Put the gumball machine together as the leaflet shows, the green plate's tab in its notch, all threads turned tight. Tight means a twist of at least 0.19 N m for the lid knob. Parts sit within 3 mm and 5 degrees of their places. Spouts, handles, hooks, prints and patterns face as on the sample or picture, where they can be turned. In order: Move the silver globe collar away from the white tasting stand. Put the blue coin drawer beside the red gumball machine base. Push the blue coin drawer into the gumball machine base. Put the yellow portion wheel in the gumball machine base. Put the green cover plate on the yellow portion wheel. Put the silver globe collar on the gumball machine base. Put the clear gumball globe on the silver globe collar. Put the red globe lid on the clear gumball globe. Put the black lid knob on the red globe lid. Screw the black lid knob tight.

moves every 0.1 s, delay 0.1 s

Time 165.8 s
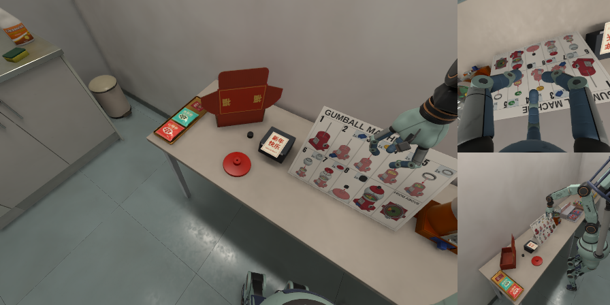C556 R602608320501600500483500599035t500470645i520512645m480512644e564509251

R450514518t500496502
R450515518
R450515518
R450515518
R450516518
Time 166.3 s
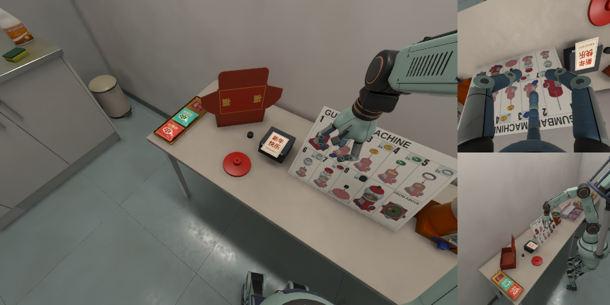C556 R575616330501600500483500599046t500469646i526515646m474515646e558510256

R450517518
R450517519
R451518518
R451519518
R451520518
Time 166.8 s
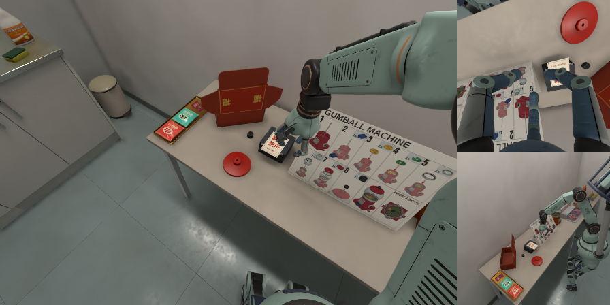C556 R548625339501600500483500599046t500469646i527515646m473516646e551515267

R453522517
R454525517
R457528517
R461534516500499501500
R465540514
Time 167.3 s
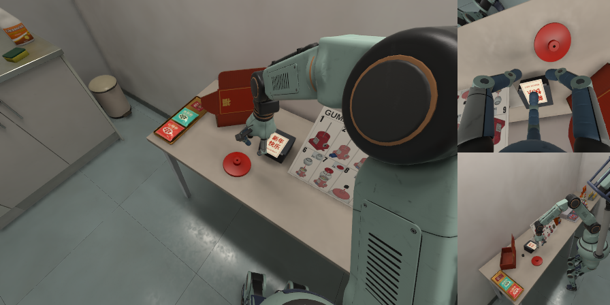C556 R522638349501600500483500599046t500469646i527515646m473516646e540526280

R472544512
R478545510
R488536506
R496525502
R499513500
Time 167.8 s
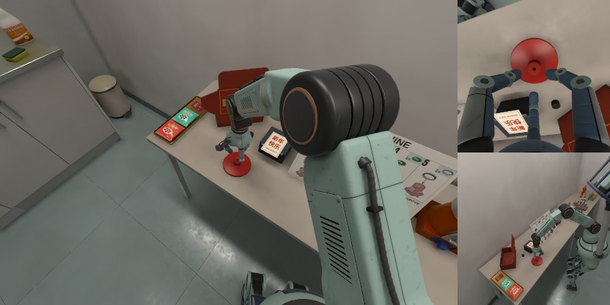C556 R508660355501600500482501598046t500469646i527515646m473516646e531542293

R500505500
hold
hold
hold
R500509499
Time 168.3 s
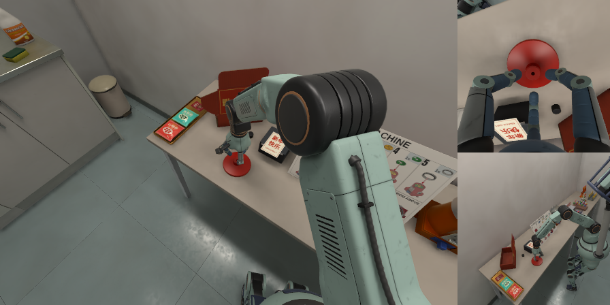C556 R508664355500600500482500598046t500469646i527515646m473516646e530544294

R500519498
R500522499
R500518500
R500510500
hold
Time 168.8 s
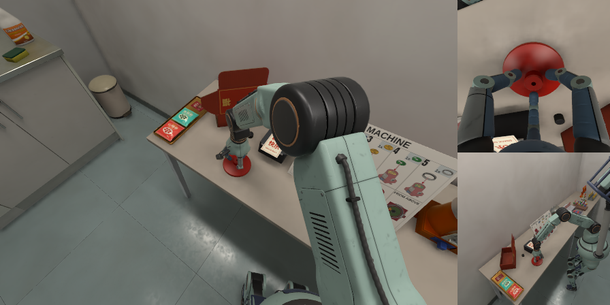C556 R508673354500600500482500598046t500469646i527515646m473516646e529548297

R500500499
hold
R500500500t500505500i496498500m504498500
hold
Rt500505500i496498500m504498500
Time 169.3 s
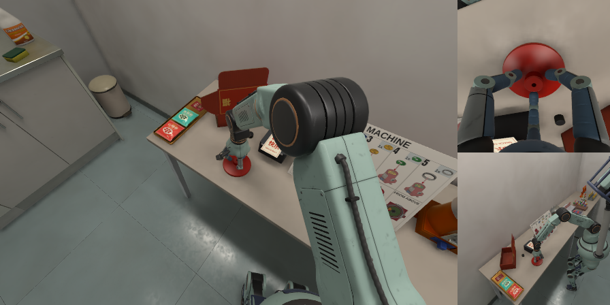C556 R508673354500600500482500598043t500471646i525515647m475515646e529549297

Rt500505500i496498500m504498500
Rt500505500i496498500m504498500
Rt500505500i496498500m504498500
Rt500505500i496497500m504498500
Rt500501500i499499500m501499500
Rt500506497i492495496m507495496
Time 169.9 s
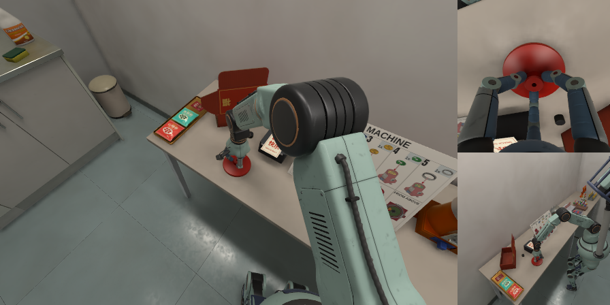C556 R508673354500600500482500598031t500478647i520512647m480512647e529549297

Rt500511495i486492493m514491493
Rt500514493i482489490m518489490
Ri483490491m517490492
Rm516491492
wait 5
R500487500
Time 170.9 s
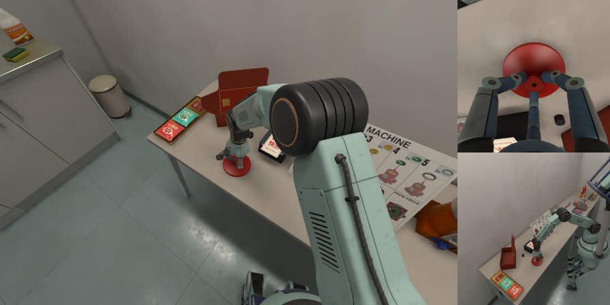C556 R508673354500600500482500598028t500479646i519512646m481511646e529549297

R500474500
R503468500500499500500
R507467499500498500500
R517463498
R527460497499499500500
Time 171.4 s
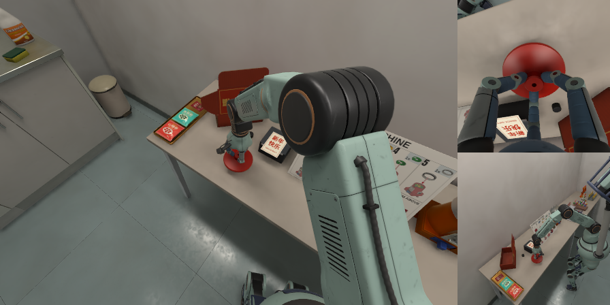C556 R509660354500600500480500598028t500479646i519512646m481511646e532541292

R533459497
R536460496
R537462496
R539462496
R540465495i484489491
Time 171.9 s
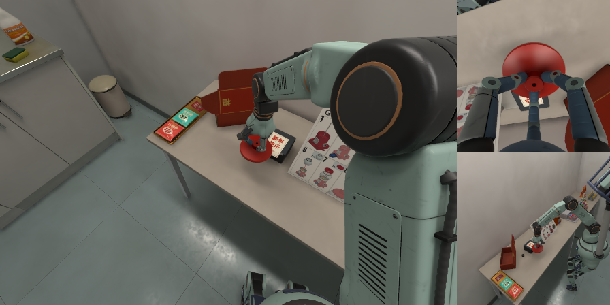C556 R527638352500600500480500598028t500479646i519512646m481511646e542527282

R541466496
R543468496
R544470495
R545471495
R546472495
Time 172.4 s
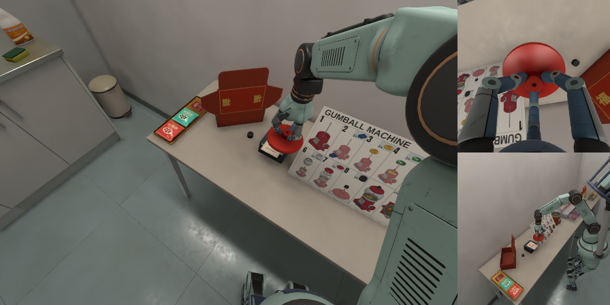C556 R550620350499600500479500598028t500479646i519511646m481511646e552519272

R546474495500499499500
R548474495
R547475495
R548476495
R548477495
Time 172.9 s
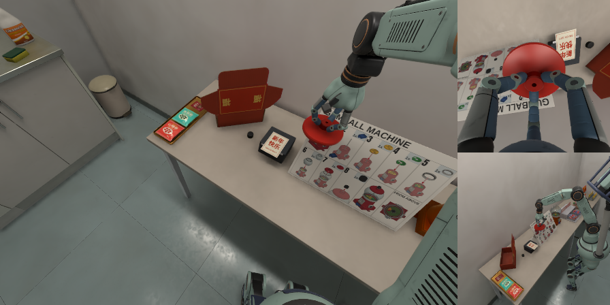C556 R575606347500600500479500598028t500479646i519511646m481511646e560515266

R545479496
R538483496
R528487497500499500500
R515493498
R505498500
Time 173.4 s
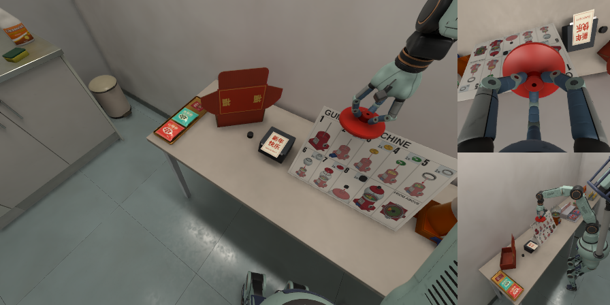C556 R597595345499600500478500598028t500479646i519511646m481511646e567516265

hold
R499500500499500499500
hold
hold
B500500499
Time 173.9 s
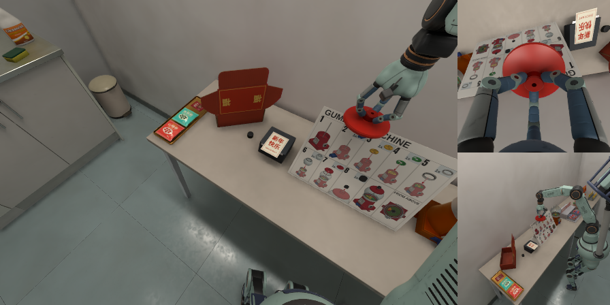C556 R599595345500600500478500597028t500479646i519511646m481511646e567516266

B503499491
B507498477
B512497460
B517496446
B520495437
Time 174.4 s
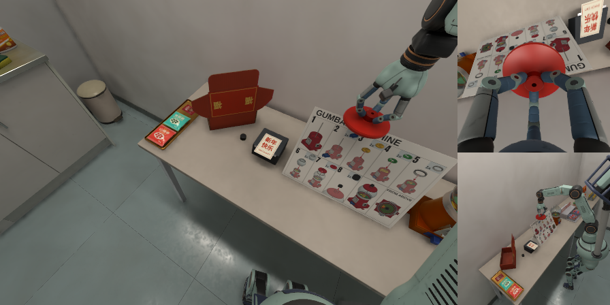C556 R599595345500600500478500597028t500479646i519511646m481511646e567516266

B520495433
B520495433
B519495437
B516496446
B512497460
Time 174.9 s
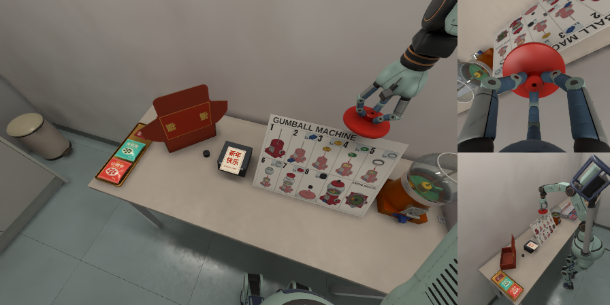C556 R599595345500600500478500597028t500479646i519511646m481511646e567516266

B508498475
hold
hold
hold
hold
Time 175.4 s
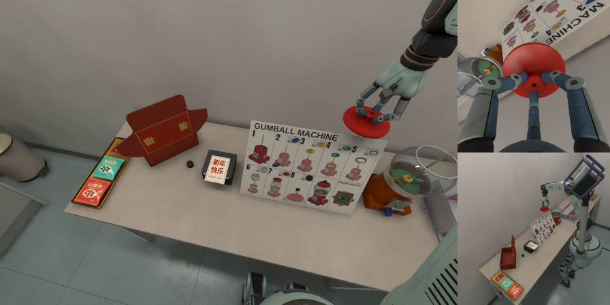C556 R599595345500600499478501597028t500479646i519511646m481511646e567516266

Ri484488491
hold
hold
R510499496
R521498493
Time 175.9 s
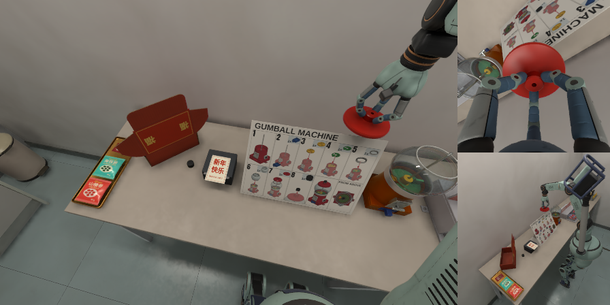C556 R599595345500600500478501597028t500479646i519511646m481511646e567516266

R533497490500499500500
R540497488
R545497486500499500500
R545497485500498500500
R542497484500498499500
